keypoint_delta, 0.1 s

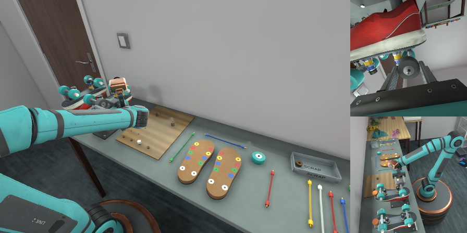R -370 418 702, -86 0 51, -51 1 -86, 53. Camera 1413, -3 59 81, 100 5 0

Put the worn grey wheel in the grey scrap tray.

R504500497495500492506500509
